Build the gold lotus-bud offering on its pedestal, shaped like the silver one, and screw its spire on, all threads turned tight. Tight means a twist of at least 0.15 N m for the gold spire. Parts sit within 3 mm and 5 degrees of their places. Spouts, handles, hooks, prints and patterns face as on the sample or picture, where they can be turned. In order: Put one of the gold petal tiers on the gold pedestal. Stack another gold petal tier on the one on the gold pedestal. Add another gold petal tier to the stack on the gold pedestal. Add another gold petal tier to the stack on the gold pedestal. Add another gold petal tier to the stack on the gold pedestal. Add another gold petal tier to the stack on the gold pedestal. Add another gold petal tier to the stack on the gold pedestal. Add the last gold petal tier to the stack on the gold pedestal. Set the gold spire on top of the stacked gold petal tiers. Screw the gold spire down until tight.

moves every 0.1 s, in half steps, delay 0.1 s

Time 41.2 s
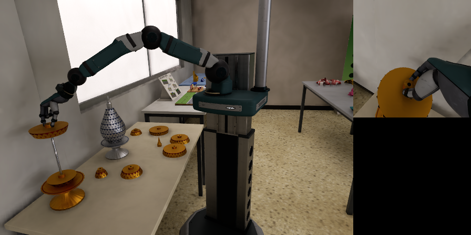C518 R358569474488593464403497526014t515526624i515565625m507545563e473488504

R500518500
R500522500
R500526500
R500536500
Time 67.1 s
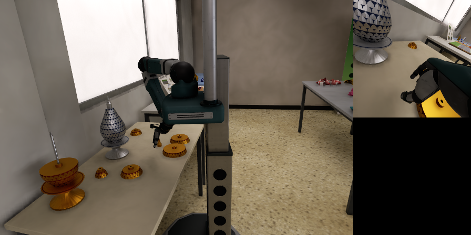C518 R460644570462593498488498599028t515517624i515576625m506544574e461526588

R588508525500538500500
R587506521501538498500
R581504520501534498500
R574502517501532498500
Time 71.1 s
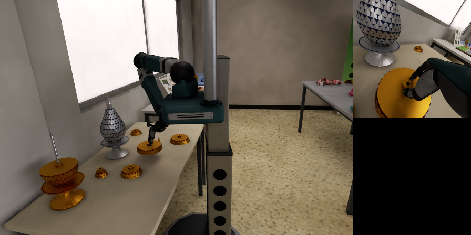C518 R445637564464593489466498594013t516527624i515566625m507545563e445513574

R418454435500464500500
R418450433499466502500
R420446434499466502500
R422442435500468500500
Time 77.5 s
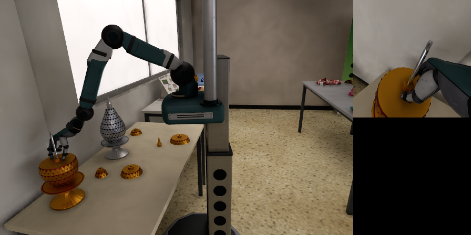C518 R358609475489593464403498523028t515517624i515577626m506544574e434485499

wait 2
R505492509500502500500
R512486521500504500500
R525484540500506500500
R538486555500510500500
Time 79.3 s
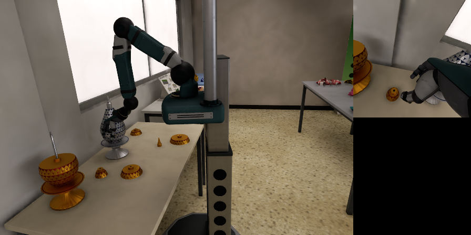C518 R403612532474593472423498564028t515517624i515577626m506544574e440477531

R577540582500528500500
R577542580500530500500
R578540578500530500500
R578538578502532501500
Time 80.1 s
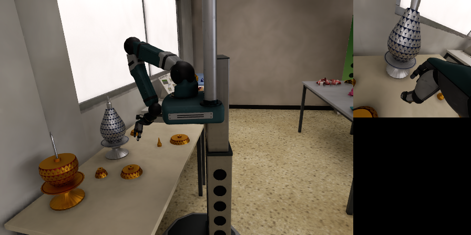C518 R435627564465593487460498592028t515517624i515577626m506544574e445498566

R585526577501538498500
R586526575501538498500
R587526574502538501500
R587526574502538501500
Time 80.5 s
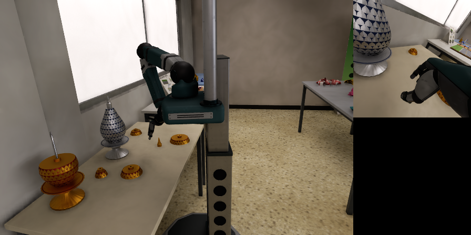C518 R453633579462593497487498599028t515517624i515577626m506544574e460505583

R589524574501538498500
R589524574501536498500
R587522574501536498500
R587522574500534500500
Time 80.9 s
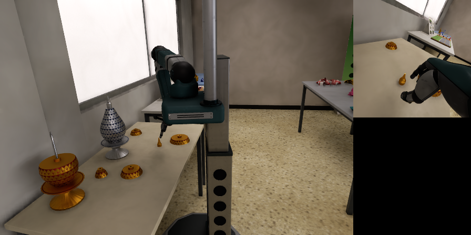C518 R470638595463593507514498599028t515517624i515577626m506544574e479509594

R587522574500532500500
R589522574501530498500
R584520570501528498500
R580518566501524498500
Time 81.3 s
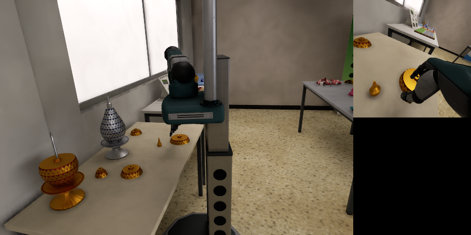C518 R488643610465593515535498594028t515517624i515577626m506544574e497511598

R567514555501520498500
R553512542500514500500
R538508528500510500500
R525504518501506498500
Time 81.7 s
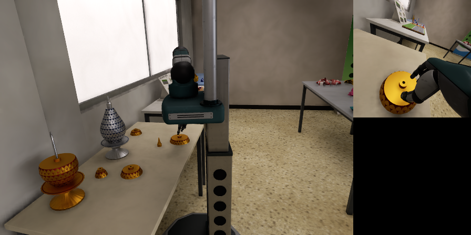C518 R499645620467593519545498589028t515517624i515577626m506544574e506512598

R514502509
hold
R502500501
hold
hold
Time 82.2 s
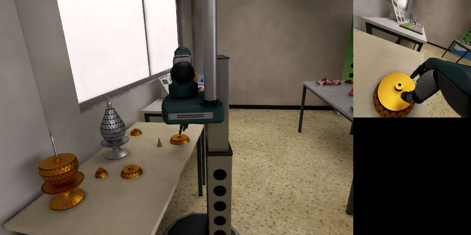C518 R501646621468593519546497589028t515517624i515577626m506544574e508512598

R496506505
R490512508500498500500
R483518512500496500500
R482524516500496500500t500506500i500493500
R483528514500496500500t500512500i500487500
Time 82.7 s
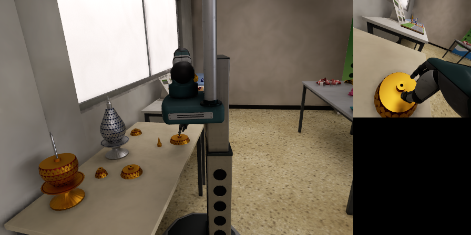C518 R498649623468593519544497590028t515517624i515577626m506544574e506515599

R486528511500496500500t500512500i500488500
R492524507t500504500
R496518505t500503500
R497514501i501495498
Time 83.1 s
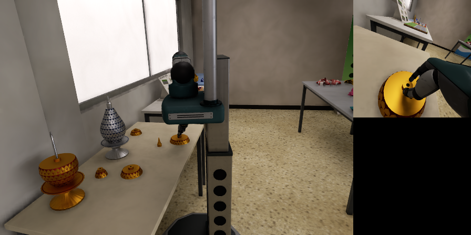C518 R496654625467593518543497590014t516526625i515566626m506544574e504520600

Rt500509498i501490497m500500498
Rt500510497i501489497m500500497
R501502498t500511497i501488497m500500497
Rt500509498i502490498m500500497
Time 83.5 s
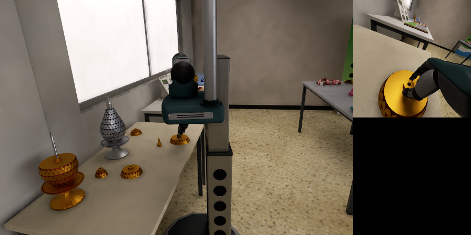C518 R496655626467593518543498590013t516526624i515565625m506544572e504521600

Rm500500497
R500500500t500512497i502488497m500500497
R498490499t500514497i501487497m500500497
R494476495500498500500t501515496i502485496m500500497
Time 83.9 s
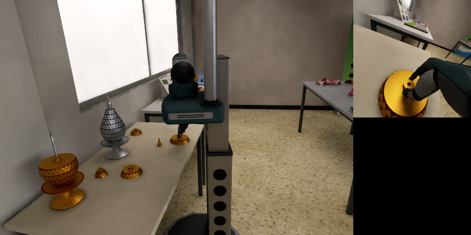C518 R496655625467593518543498590013t515526624i516565626m506544568e504520600

R487456485500496500500t501510498i501490498m500500497
R480442476500494500500t501507499i501492498m500500497
R467430462500490500500m500501498
R455424450500486500500t501508498
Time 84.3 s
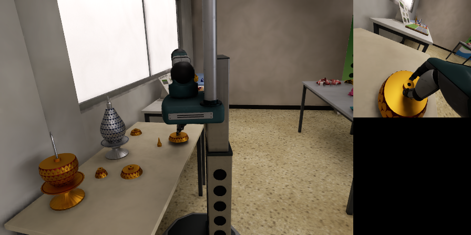C518 R493645622467593517540497592014t515525625i515565626m506544564e501509598

R445430439500484500500
R436440433500480500500t502510498
R427454429499476502500t502511497i502490497
R422468426499474502500t502514497i502487496m500500499
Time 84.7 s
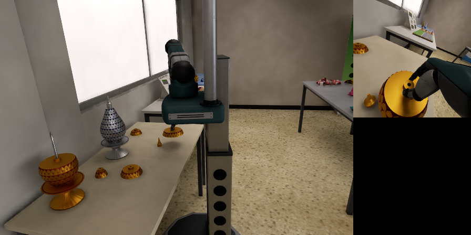C518 R481631608465593513527497596014t515525624i515565626m506545564e490498592

R421484424499470502500t502515496i502486496
R418492425500468500500t502517496i502484495
R416500424500466500500
R415504423499464502500i503483495
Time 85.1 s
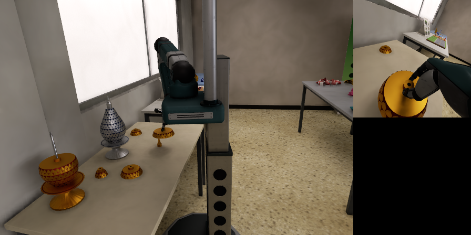C518 R465628593463593505506497600014t515526624i515565626m506545563e473498587

R415504423499464502500i503484495
R415502421499462502500
R417500422499462502500t502515496i502485495
R415494423499462502500t501514497i501486496
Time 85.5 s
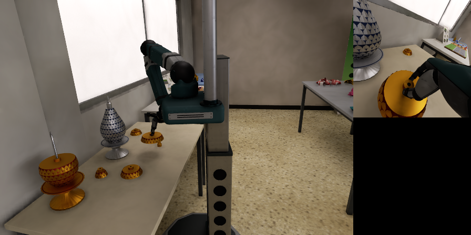C518 R448629576463593495479497598013t515526624i516565626m506545563e454500577

R416486424499462502500
R417478422500462500500
R422472422498464499500t501513496i502487496
R421464424497466501500t501513497
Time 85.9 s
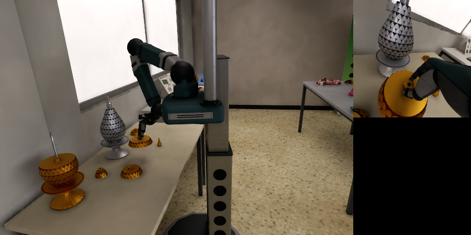C518 R431625560466593485454497589014t515526625i515565626m506545563e442494559

R424456425499468502500t502512497i502488497
R426450426499470502500t502514496i502487496
R428444427500472500500t501516496i502486496
R429440430500472500500i502485496
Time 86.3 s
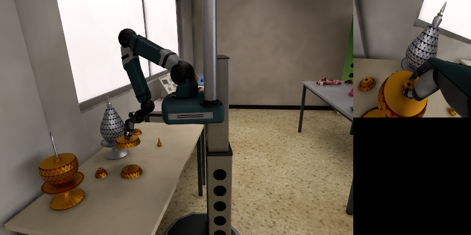C518 R416616545470593477435498576014t516526624i515565626m506545563e440480541

R433436431500474500500t501516496
R436434433499478502500t502515496i503484495
R440430435499480502500i503485495
R442426435500480500500t502513497
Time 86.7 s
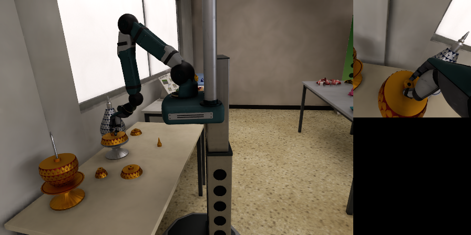C518 R403603531475593473422497563013t515526624i515565626m506545563e449467527

R443422438500482500500i502486496
R446418440498484499500t502516495i502484495
R448416441498484499500t502518495
R452416442500486500500i502483495
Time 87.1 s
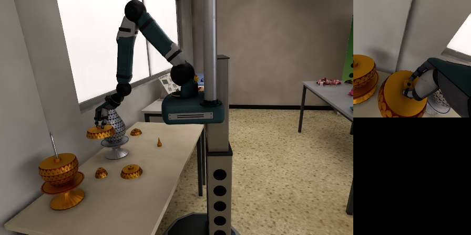C518 R391586519479593469415498553013t516526624i516565626m506545563e462456519

R452418442499486502500t502517496
R452420438499486502500
R447430429500484500500
R443442423500482500500t502516496i502484495
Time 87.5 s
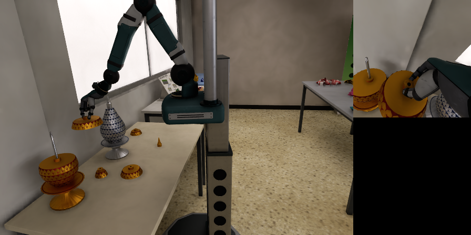C518 R381569507482593467410498543013t516526624i515565626m506545563e470452514

R438462414500482500500t502514496i502485495
R438480410500484500500t501513497i502486496
R441496413499484502500
R446506417499486502500i502487496
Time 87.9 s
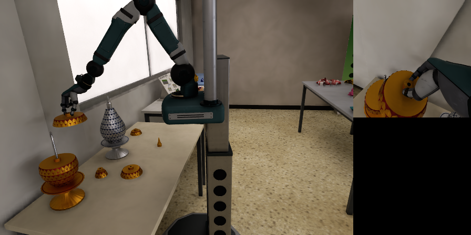C518 R368562489487593466405498531014t516526625i515564626m506545563e465455509

R455512431499488502500
R465512446499492502500
R477510463
R487506476500498500500t501515496
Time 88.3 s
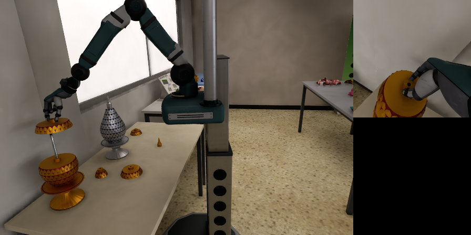C518 R359565476489593464403498524014t516526625i515564626m506545563e458459505

R494504489500498500500
hold
Rt501516496i502485496
hold
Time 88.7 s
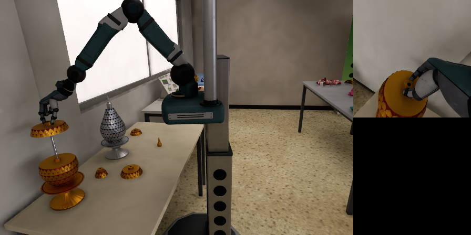C518 R358566474490593464403498523014t515526624i515565626m506545563e457460504

Rt502516496
Rt502515496
R500500500t502513497i502486496
R497506501t501512497i502487496
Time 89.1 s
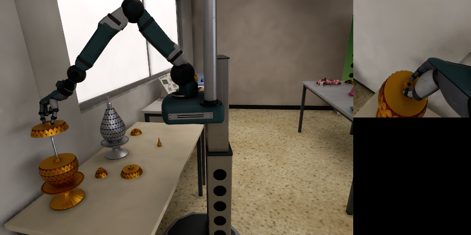C518 R358566474489593464403498523013t515526624i515565626m506545563e457460504

R497514501
R497520501i502488497
R500520500i502487497
R500518500t501514496i502486496
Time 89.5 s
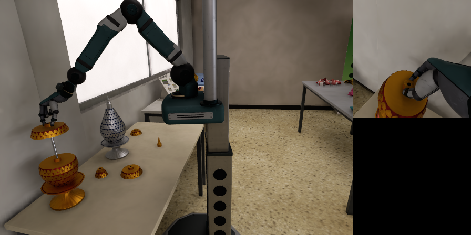C518 R357569474489593464403498523014t515526624i515565626m506545563e454462504

R502518501t501513497i502486496
R502520501i502487496
R500526500t501512497
R500534500
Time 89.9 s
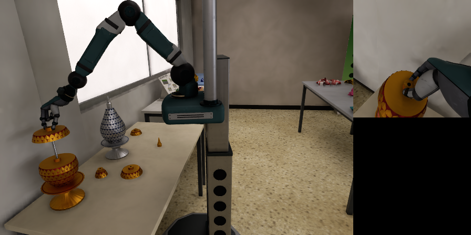C518 R358573474489593464403498523014t515526624i515565626m506545563e452464503

R500544500t501513497
R499556502t501515496i502486496
R499564502t501516496i502485496
R500568500
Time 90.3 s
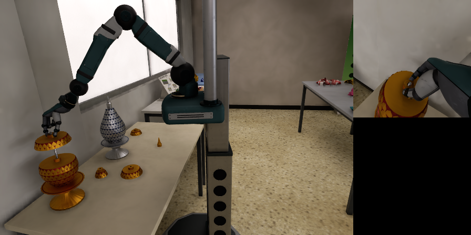C518 R358583474489593464403498523014t515526624i515564626m506545563e446470502

R500566500t502513497i502487497
R500556500t501508498i501492498
R500546500t501506498i501494498m500500501
R500536500t501506499m500500502
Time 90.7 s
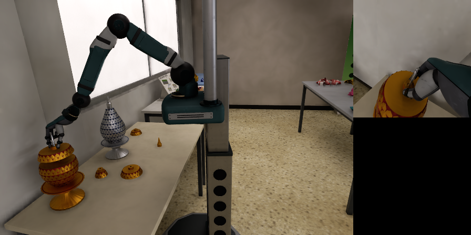C518 R358596474490593464403498523014t515526624i515565626m506545563e439477500

R499526502t502507499m500499503
R499516502t502509498i501492498
R500510500t501508499i501494499m500500501
Rt500503500i500498500m500501499
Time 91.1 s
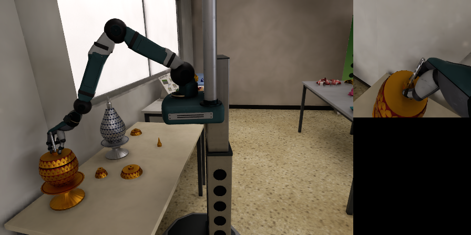C518 R357601474489593464403498523014t516525624i515565626m506544565e437480500

R500502500t499499500i500501500
Rt500496500i500503500
Rt500495500i500505500
Rt500491499i500511499m500500502
